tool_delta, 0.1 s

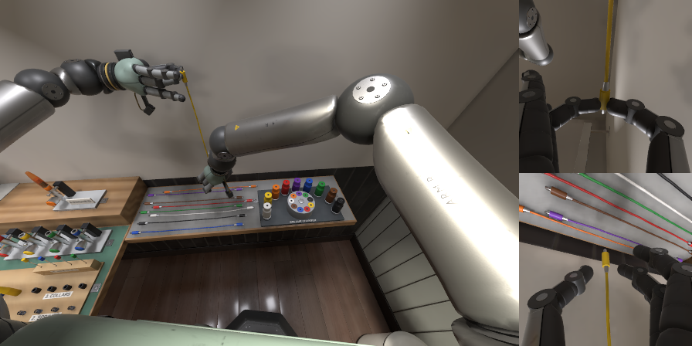R -166 517 455, -29 86 42, -81 1 -58, 29, tips 0 -24 145, 23 41 147, 0 23 147, -23 41 147. L -188 149 478, 100 0 10, -10 0 100, 5, tips 0 10 130, 23 -83 144, 0 -13 131, -23 -77 145. Base. Camera 1513, 0 72 69, 100 0 0

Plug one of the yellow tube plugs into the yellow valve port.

R491499516501502499500t500500500i500500500m500500499r500500500 L500500499500500500495t500491493i500494496m500514492r500500500 B500500500
